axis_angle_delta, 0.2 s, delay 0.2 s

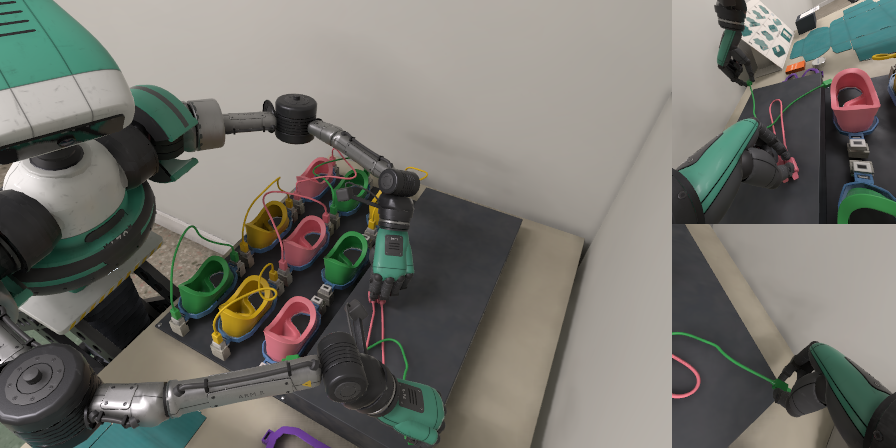R 723 -41 52, -1 0 -100, 91 42 0, 3, tips 15 34 124, 16 59 125, 7 45 63, -10 42 56, -22 42 51. L 567 195 26, -14 -7 -99, -46 89 1, 0, tips 15 -37 124, 16 -57 126, 6 -43 74, -10 -40 66, -22 -39 60. Base. Camera 756 -361 740, -32 66 -67, 90 44 0

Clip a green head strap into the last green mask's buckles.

right position: -0.2 -0.5 3.7; rotation: 0.44 -0.90 0.00 3.3; gripper: 0.0; thumb: 0.3 2.1 -0.8; index: 0.3 -2.1 -0.9; middle: 0.0 0.0 0.0; ring: 0.0 -0.1 0.0; little: 0.0 0.0 0.0
left position: -0.1 0.0 -0.5; rotation: -0.37 0.92 -0.16 0.3; thumb: 0.1 0.1 0.1; index: -0.1 0.0 0.0; middle: 0.0 0.0 0.0; ring: 0.0 0.0 0.0; little: 0.0 0.0 0.0
base: 0.0 0.0 0.0
